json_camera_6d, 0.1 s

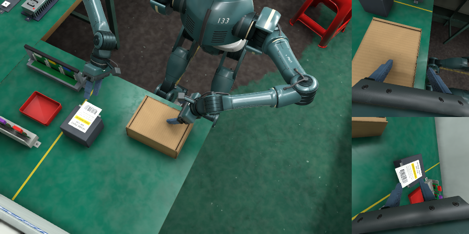R -314 -86 1155, -34 84 42, -34 31 -89, 44. L 0 -23 1205, -60 9 79, 44 -79 43, 90. Base. Camera 1173, 7 -43 -90
{"right": {"position": [-0.314, -0.086, 1.155], "rotation": [0.876, 0.445, -0.186, -0.345, 0.308, -0.887], "gripper": 0.044}, "left": {"position": [0.000, -0.023, 1.205], "rotation": [-0.664, -0.607, -0.437, 0.440, -0.790, 0.427], "gripper": 0.090}, "base": [0.000, 0.000, 0.000]}

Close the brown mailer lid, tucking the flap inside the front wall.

{"right": {"position": [-0.315, -0.086, 1.155], "rotation": [0.886, 0.436, -0.160, -0.317, 0.316, -0.894], "gripper": 0.044}, "left": {"position": [0.001, -0.022, 1.208], "rotation": [-0.667, -0.604, -0.437, 0.442, -0.793, 0.420], "gripper": 0.090}, "base": [0.000, 0.000, 0.000]}
